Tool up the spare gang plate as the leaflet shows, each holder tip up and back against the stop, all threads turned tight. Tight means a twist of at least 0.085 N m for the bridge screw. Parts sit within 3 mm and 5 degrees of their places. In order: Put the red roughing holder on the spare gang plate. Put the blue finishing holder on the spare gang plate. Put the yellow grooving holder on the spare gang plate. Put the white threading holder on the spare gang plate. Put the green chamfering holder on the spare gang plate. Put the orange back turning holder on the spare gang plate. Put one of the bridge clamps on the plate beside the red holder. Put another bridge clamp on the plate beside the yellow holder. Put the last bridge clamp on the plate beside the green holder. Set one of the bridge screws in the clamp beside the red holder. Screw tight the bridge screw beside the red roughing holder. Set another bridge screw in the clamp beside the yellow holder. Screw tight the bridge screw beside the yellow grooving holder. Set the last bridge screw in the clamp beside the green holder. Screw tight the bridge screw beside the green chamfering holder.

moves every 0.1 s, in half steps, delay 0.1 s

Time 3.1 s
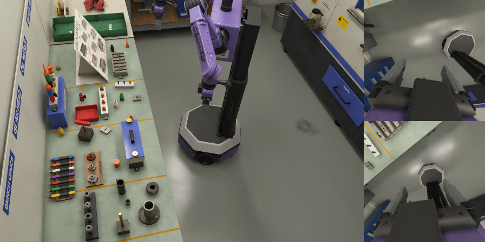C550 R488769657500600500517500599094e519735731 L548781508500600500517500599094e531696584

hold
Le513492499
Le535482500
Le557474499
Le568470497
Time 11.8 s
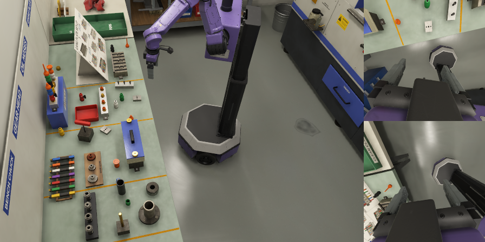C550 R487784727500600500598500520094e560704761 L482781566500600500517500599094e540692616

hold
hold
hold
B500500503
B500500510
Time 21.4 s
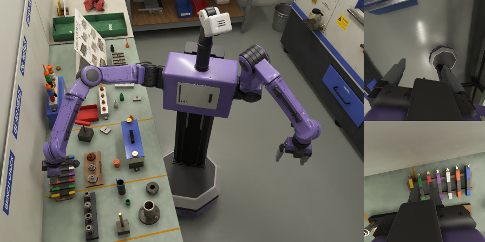C550 R378819424475597495478500598026e417735501 L634781430500600500401500515094e583692488

R483540510
R474566515
R472578516
R478576513
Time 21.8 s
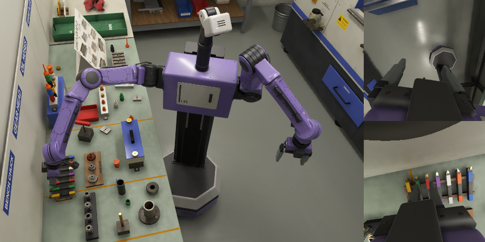C550 R375825425475597495479499598026e417737500 L634781431500600500401500515094e583692488

R487562510
R496538505
hold
R500506500
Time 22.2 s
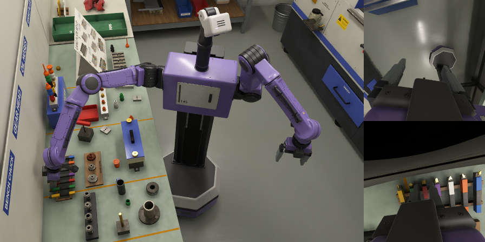C550 R373835427475597495479499598026e416742498 L634781430500600500401500515094e583692488

hold
hold
hold
R500500500500500500474
hold
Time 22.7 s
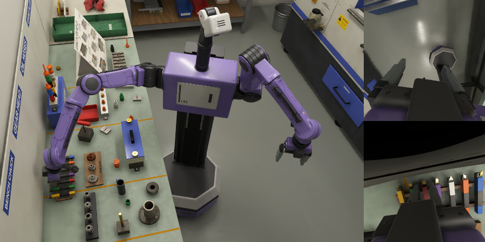C550 R373835427475597495478500598026e417743498 L634781430500600500401500515094e583692488

hold
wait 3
R502466499e494490517
R502430499500498500500e493474527
R502390499500488500500
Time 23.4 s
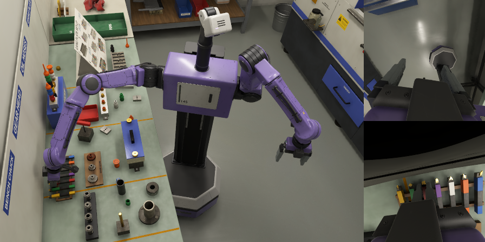C550 R373835427475597495478499598011e416743498 L634781430500600500401500515094e583692488

R504370500500472500500
R512366497500438500500
R522374494500404500500e474484575
R538388489500378500500e472504579
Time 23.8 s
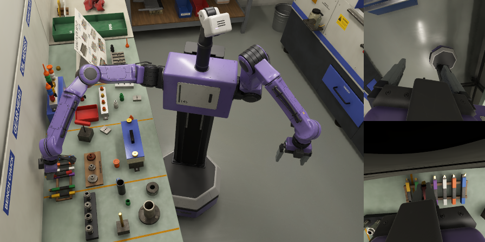C550 R374817426475597491466500594011e415736506 L634781430500600500401500515094e583692488

R553404488500364500500
R574420487500360500500
R591434486500358500500
R609452485500358500500
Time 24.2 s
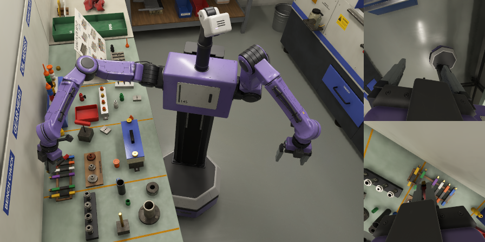C550 R381800425487597478414500550011e411737517 L634781431500600500401500515094e583692488

R624466486500358500500e496512500
R635482486502358499500
R644492488502360499500
R639496488501370497500
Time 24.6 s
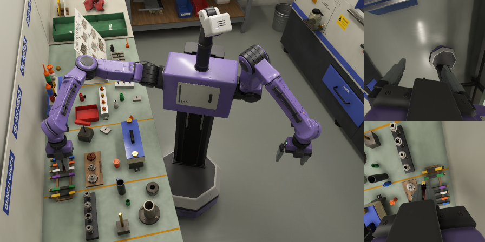C550 R399794422506597475403499475011e410738519 L634781431500600500401500515094e583692488

R625498492499386498500
R588498495499420498500
hold
hold
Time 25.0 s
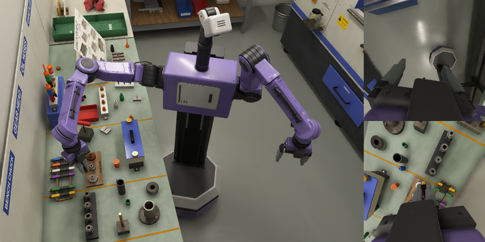C550 R419794420520597484438500422011e412737513 L634781430500600500401500515094e583692488

hold
hold
R500500500
B498500497
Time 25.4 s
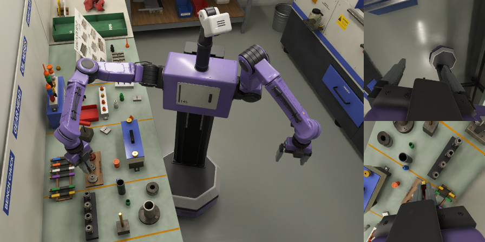C550 R421794421522597485444500417011e412737512 L634781431500600500401500515094e583692488

B491500489
B481500477
R498496508 B471501465
L497494511 B462502455
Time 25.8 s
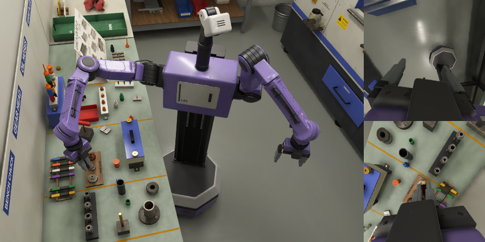C550 R418794427521597485441500419011e412737520 L631782430500600501402500518094e582692490

R497494511 L498496508 B453502445
L499498503 B446503438
B441504430
R502496503 B438504425
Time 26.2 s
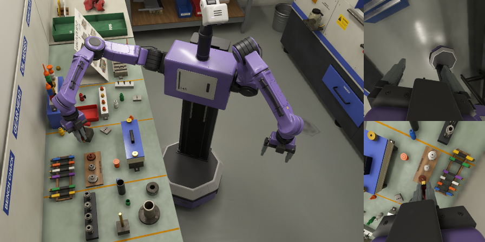C550 R406794467519597482429500429011e414737559 L616781437500600500406500533094e578692503

B435504423
R502498503 L501500502 B434505421
B434505420
B437505424
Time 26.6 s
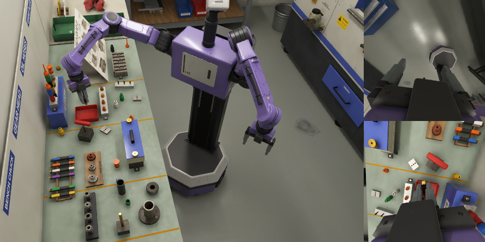C550 R399794527514597478415500447011e429737615 L598781449500600500416500554094e575692522

B441504430
L502502496 B446504436
B452503445
R501498495 B460502454
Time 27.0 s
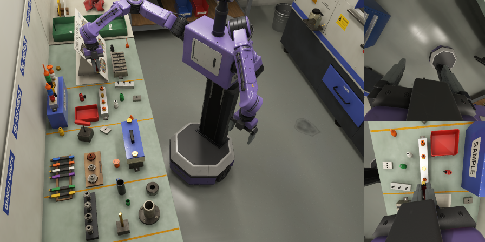C550 R406794583509596475406500467011e454737662 L583781464500600500429500571094e577692540

L502502496 B470502465
R498500492 B480501475
B490501488
R496502489 L499504494
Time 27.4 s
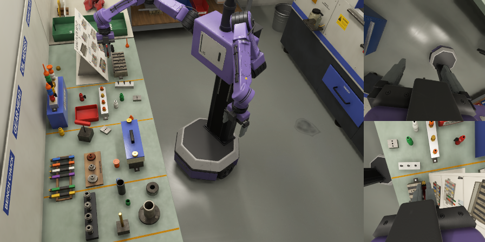C550 R416793612505596474403499478011e471737684 L578781474500600500438500578094e580692550

R498502492
R500500496502500499500
hold
hold
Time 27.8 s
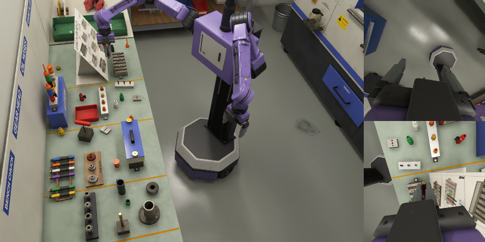C550 R415794610506597475403500478011e472737684 L578782473500600500438500578094e580692550

hold
hold
hold
hold
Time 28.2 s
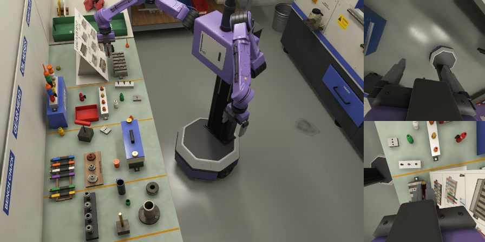C550 R416794612506597475402500478011e472736685 L578781473500600500438500579094e580692550

hold
R505498504500496500500 B500500500
R521500513500472500500
R542502524500444500500
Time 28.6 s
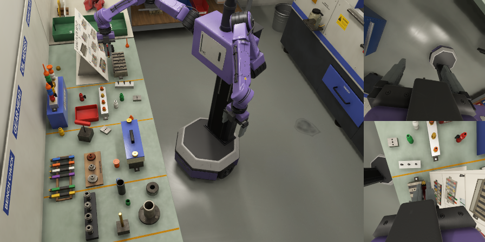C550 R416794612506597475402500478011e472736685 L578781473500600500438500579094e580692550

R561508536500414500500
R572514544500394500500
R573524545500382500500
R566534542500376500500
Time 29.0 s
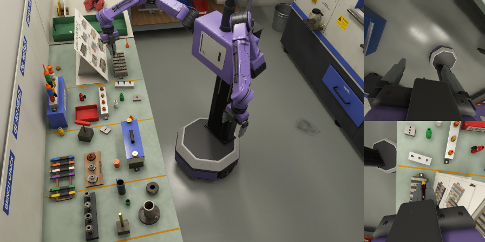C550 R424795616514597479418500443011e473739689 L578781473500600500438500579094e580692550

R557546538502372499500
R547556533502374499500e492526498
R536568530502380499500e488526491
R526576524499392498500
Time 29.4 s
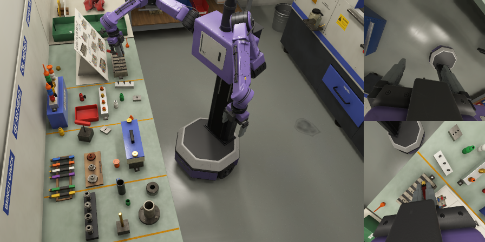C550 R433801623524597493473500404011e473742691 L578781473500600500438500579094e580692550

R517578518499424498500
R511572510
R505550504
R503526501499494503500
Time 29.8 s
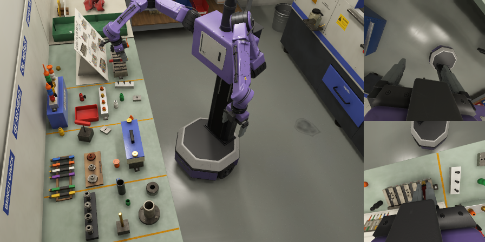C550 R437813626526596506520500402011e472746689 L578781473500600500438500579094e580692550

hold
hold
R500500500500500500500
hold
